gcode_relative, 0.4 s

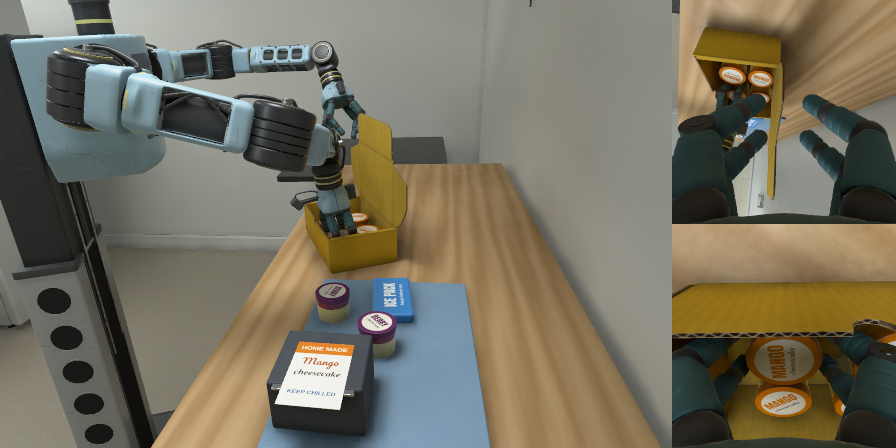R 469 -34 39, 12 1 -99, -4 100 0, 59, tips 19 -38 131, 19 38 131, -19 38 131, -19 -38 131. L 561 211 231, 10 -55 -83, 98 18 0, 30, tips 19 23 131, 19 -23 132, -19 -23 131, -19 23 131. Base. Camera 258 -965 474, 20 90 -38, 97 -24 -6

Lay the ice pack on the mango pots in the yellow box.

T1 G91 G1 X1.4 Y-9.8 Z65.6 A0.5 B0.2 C-3.5 S59.1
